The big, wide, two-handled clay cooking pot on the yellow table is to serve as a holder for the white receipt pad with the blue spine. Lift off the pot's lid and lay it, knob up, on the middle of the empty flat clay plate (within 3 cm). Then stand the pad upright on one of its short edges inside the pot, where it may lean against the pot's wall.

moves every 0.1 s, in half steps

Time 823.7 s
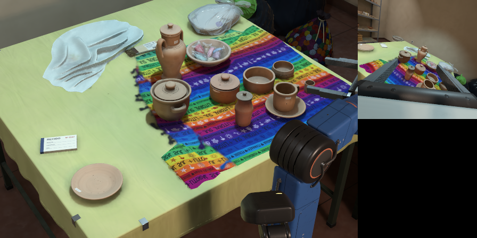C537 R599743625420518558554477581128

R499496497
R490498501498500499500
R477504507497502498500
R454510516495504497500
R432514525492504495500
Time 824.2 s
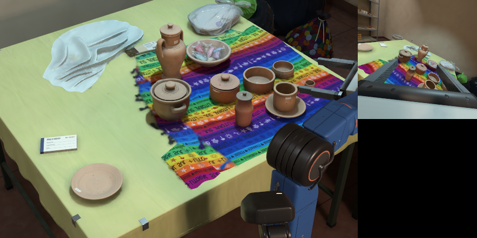C537 R591745628422521558555479581128

R416516532488506492500
R409516535488506490500
R405518534488508490500
R404516536487508491493
R402514535487508491500
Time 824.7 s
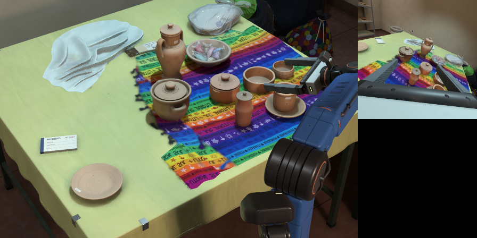C537 R566750638427535559558484580128

R404514536487508491483
R405514534488508492500
R405514534488508492491
R402514535488508492500
R402514535488508492491
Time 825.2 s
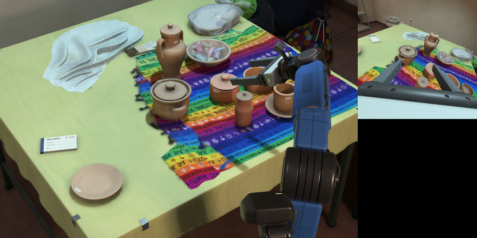C537 R540756649435547559563490577093

R404516536487508491500
R404518536485508493491
R403520537487508494500
R404520536487508494492
R405524537487508494500
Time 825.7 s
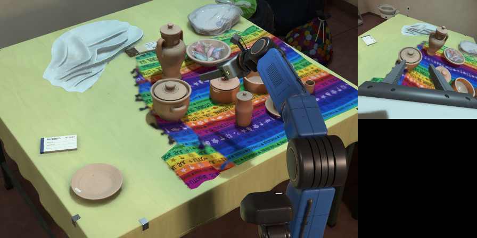C537 R514762659443560557568495573076

R407526538488508492500
R409530539488508492500
R412536541487510494500
R420544539489508495500
R432546535492506497500
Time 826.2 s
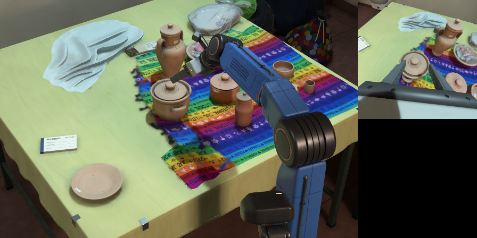C537 R491773670452570553574499568076

R451540528
R471532519500500500500
R486518510500500500500
hold
R499496497
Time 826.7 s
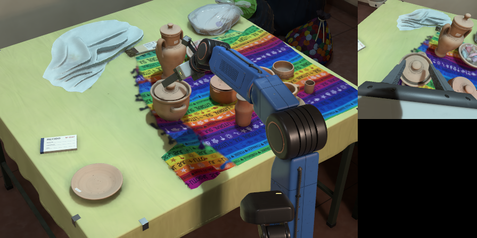C537 R485780675453570553575500567076

hold
hold
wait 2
R499492494
hold
hold
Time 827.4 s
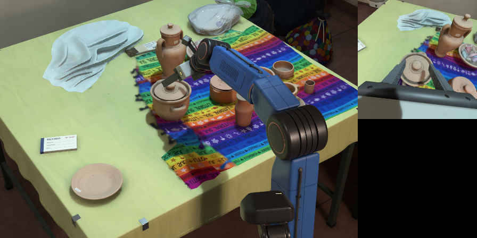C537 R485779674453570553574500567076

hold
R496506502
R494518506500500500489
R492528509
R488528511500500500484
R488524511
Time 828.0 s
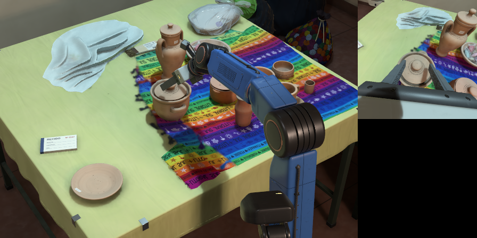C537 R483785677453570553574500567076

R490518508
R496508502
R498500499
hold
R499496497500500500470
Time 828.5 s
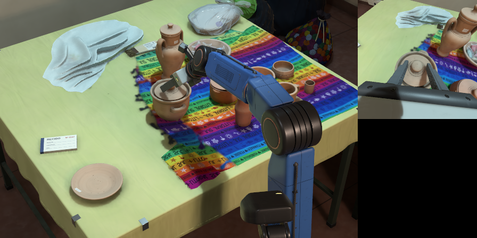C537 R482789678453571553574500567060

hold
hold
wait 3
R499480497
R495464492500498500500
R482454469502494501500
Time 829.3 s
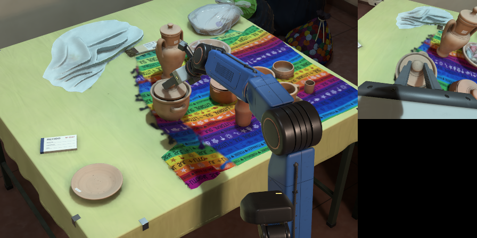C537 R481786678452571552574500567039

R466456442502490501500
R452468422502488501500
R446484411500484500500
R443492407500482500500
R443498404500482500500
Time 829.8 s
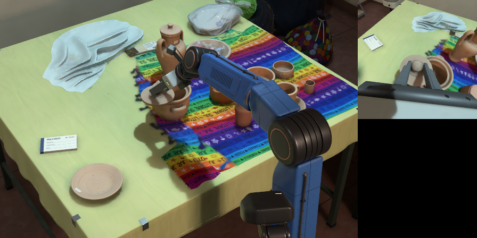C537 R469780658446570547565500576039

R443502404500482500500
R443504404500480500500
R442508406500480500500
R442510406499482502500
R444512405499482502500
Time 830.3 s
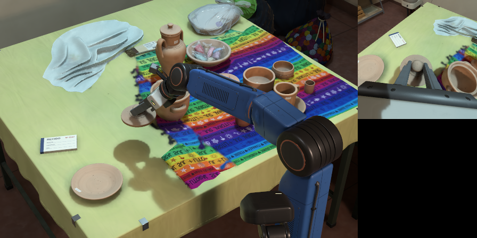C537 R453783632440570537552499585039

R443512407500480500500
R443516407500480500500
R444518405499482502500
R446522406499482502500
R447526409500482500500
